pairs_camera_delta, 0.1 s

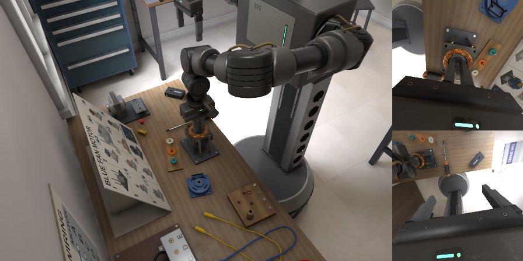R -22 -347 1026, 5 68 74, -53 -61 59, 110. L 9 -9 1068, 5 68 73, -90 35 -26, 13. Base. Camera 895, -5 -68 -74

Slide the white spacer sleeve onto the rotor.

R: position x=+0 y=+0 z=+0 | L: position x=+0 y=+0 z=+0 rotation rx=+0.0 ry=-0.1 rz=+0.0 grip=+15 | base forward=+0 left=+0 turn_left=+0.0
